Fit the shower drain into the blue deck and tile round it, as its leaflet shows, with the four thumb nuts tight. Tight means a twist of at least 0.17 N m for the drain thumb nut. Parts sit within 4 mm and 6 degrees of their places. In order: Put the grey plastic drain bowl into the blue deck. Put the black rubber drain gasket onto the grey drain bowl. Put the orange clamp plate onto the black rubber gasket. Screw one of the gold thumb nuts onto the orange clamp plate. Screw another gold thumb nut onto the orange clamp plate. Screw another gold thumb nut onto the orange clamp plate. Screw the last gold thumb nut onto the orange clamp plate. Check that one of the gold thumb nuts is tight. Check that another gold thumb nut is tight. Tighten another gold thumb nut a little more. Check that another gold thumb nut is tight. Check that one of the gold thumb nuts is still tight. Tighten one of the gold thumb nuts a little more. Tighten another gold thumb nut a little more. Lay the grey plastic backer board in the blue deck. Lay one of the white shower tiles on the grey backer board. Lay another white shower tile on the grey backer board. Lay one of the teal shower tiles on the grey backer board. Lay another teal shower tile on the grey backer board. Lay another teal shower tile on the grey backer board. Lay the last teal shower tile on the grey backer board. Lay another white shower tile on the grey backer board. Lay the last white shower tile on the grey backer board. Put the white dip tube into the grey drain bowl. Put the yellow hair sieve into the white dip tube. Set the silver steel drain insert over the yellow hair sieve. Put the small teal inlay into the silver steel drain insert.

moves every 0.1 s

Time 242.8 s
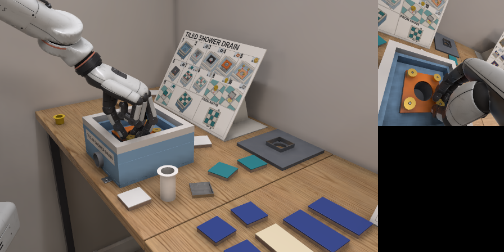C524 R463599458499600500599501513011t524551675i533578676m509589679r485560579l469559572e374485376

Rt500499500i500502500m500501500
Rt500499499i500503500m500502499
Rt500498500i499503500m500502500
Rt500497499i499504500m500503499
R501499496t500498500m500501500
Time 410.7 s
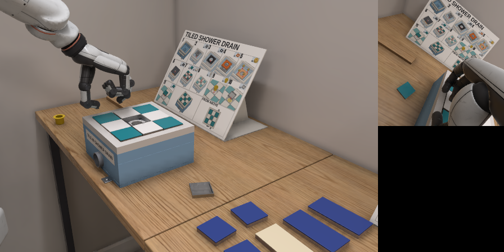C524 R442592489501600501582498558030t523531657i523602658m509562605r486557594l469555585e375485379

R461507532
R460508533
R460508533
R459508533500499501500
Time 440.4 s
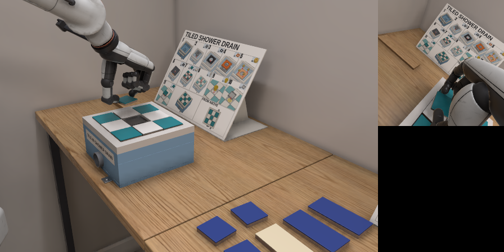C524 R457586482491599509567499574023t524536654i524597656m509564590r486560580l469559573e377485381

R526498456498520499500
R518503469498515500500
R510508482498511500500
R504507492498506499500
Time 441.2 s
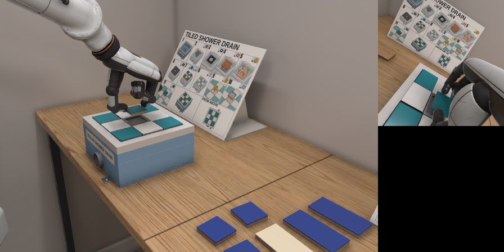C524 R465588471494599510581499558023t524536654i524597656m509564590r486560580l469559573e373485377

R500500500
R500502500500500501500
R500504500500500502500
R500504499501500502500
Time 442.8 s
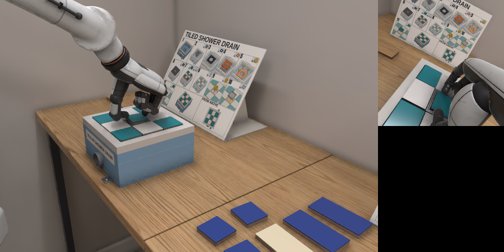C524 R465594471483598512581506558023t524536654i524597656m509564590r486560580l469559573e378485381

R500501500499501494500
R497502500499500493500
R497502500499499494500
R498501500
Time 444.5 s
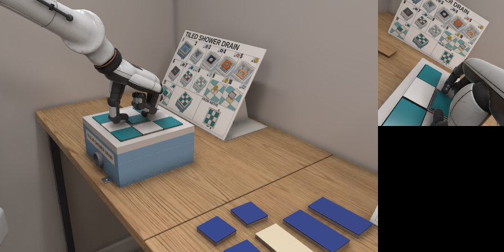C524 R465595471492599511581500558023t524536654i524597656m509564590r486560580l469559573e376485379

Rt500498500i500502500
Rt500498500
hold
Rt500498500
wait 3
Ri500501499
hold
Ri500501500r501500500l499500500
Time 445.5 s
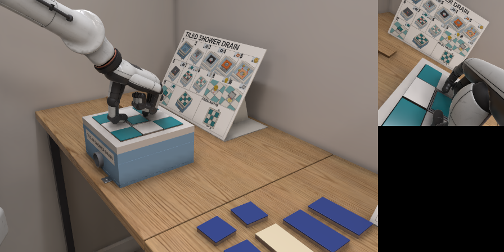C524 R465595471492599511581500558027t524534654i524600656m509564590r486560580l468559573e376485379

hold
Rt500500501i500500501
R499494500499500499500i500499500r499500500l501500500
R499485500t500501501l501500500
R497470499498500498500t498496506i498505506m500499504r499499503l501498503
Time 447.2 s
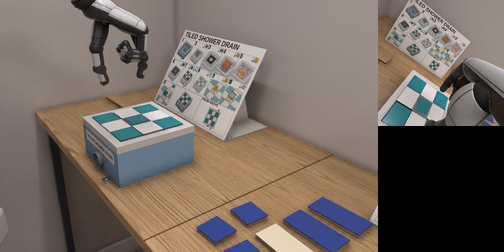C524 R460562466500600499582500558049t522518676i521614678m509562605r486557594l470556585e365486368

hold
hold
hold
hold
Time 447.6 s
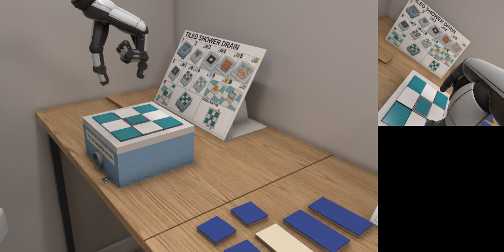C524 R460562466500600499582500558049t522518676i521614678m509562605r486557594l470556585e365486368

done
